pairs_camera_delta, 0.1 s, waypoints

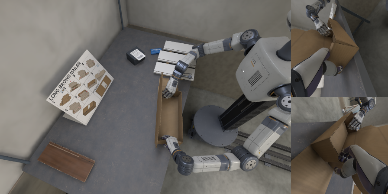R 142 -23 1092, -52 40 75, -6 86 -50, 28, tips 15 25 124, 21 68 126, 4 68 125, -12 69 122, -28 71 109. L 121 291 934, -51 28 82, -14 91 -39, 4, tips 14 -43 123, 21 -62 124, 5 -62 125, -12 -63 121, -28 -65 109. Base. Camera 982, 0 -50 -86

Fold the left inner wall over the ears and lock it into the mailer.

R: position x=+40 y=-10 z=-17 rotation rx=-0.9 ry=+16.0 rz=-8.6 grip=+1 thumb thumb_x=+0 thumb_y=+0 thumb_z=+0 index index_x=+0 index_y=+1 index_z=+0 middle middle_x=+0 middle_y=+0 middle_z=+0 ring ring_x=+0 ring_y=+0 ring_z=+0 little little_x=+0 little_y=+1 little_z=+0 | L: position x=-1 y=+0 z=-1 rotation rx=+0.4 ry=-0.3 rz=-0.5 grip=-4 thumb thumb_x=+4 thumb_y=-29 thumb_z=-15 index index_x=-1 index_y=+12 index_z=-4 middle middle_x=+0 middle_y=+8 middle_z=-3 ring ring_x=+0 ring_y=+3 ring_z=-1 little little_x=+0 little_y=+1 little_z=-1 | base forward=+0 left=+0 turn_left=+0.0
